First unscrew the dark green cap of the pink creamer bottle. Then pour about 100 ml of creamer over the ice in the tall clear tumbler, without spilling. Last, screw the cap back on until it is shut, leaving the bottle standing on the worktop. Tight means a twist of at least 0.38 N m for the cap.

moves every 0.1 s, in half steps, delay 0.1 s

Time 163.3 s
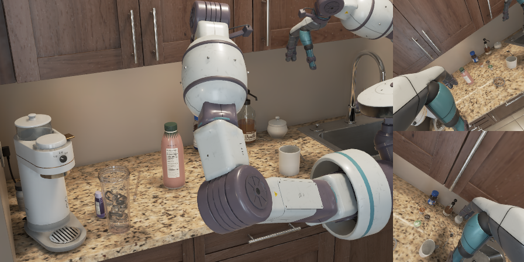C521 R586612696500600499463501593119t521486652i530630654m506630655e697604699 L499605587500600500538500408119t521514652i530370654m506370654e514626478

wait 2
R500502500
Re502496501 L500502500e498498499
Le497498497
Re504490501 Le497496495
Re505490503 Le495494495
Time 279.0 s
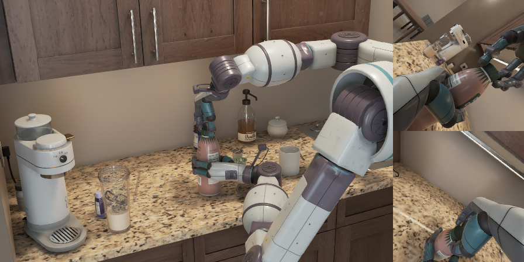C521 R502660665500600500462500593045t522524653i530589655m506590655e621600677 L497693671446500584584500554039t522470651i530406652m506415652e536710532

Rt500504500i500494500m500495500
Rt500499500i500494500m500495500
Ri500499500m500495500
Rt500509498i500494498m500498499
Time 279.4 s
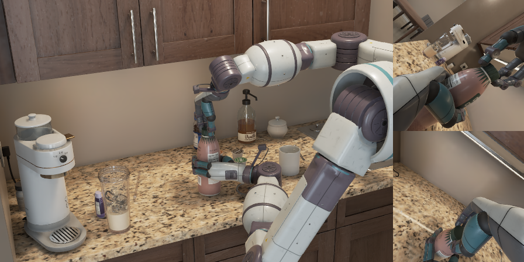C521 R502660665500600500462500593039t522525654i530583655m506584655e621600677 L497693671446500584584500554039t522470651i530406652m506415652e536710532

Rt502527493i500485495m500494497
Rt504541487i500476491m500490495
Ri499475492m501489496
Rt504539487i499475491m501488496
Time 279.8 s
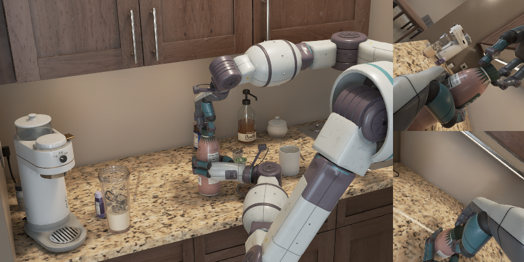C521 R502661664500600500462500593034t522528653i531582654m505583654e621600677 L497692671446501584584500554039t522470651i530406652m506415652e536710532

Rt504539487i499474491
Rt504540487
Rt504541486i498473490m501487495
Rt504543485i498472490m501486495
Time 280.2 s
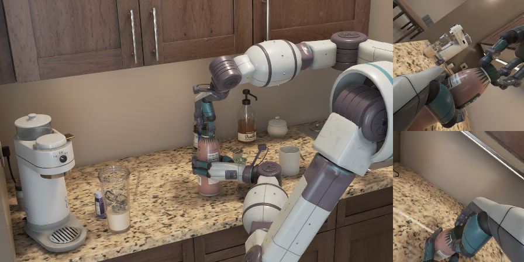C521 R502661664500600500462500593034t522528653i531582655m506583654e621600677 L497692671446501584584500554039t522470651i530406652m506415652e536710532

Ri498471489
R502500499500504500500
R502498499500510500500
R500498500500518500500
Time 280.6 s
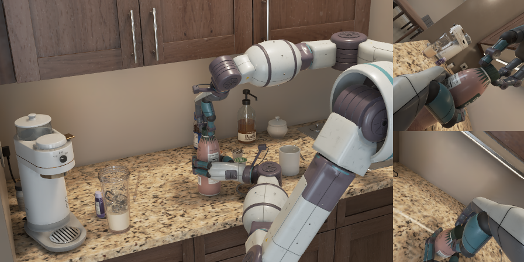C521 R502661664500600500464500593034t521528653i530582655m506583654e621600677 L497692671446501584584500554039t522470651i530406652m506415652e536710532

R500498500500526500500
R500500500500528500500t508543484i499472489
R502500499500526500500
R503498501500518500500
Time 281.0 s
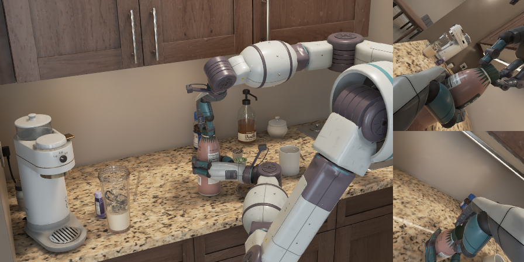C521 R501661664500600500480500598034t516529652i531581654m506585655e617600674 L497692671447501585585500553039t521470651i530406652m506415652e535710532

R503498501t513543485m500484494
hold
Rt515543485i498474490
hold
